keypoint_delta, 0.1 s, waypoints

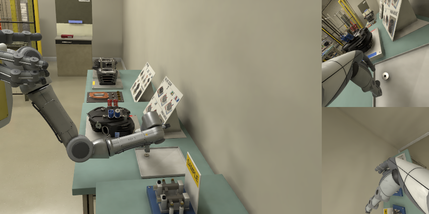R -237 117 610, 91 5 41, 36 40 -84, 104, tips 9 -10 133, 25 112 135, 7 113 135, -11 113 131. L -47 736 1380, 2 100 4, 47 3 -88, 18, tips 16 -26 122, 17 -75 123, 6 -47 80, -11 -43 71. Base. Camera 790, 2 35 94, 100 -5 0

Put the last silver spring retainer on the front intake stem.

R500500500500500501500500501 L503506503502500496498499504t500500500i500500501m500500500r500500500 B500500500
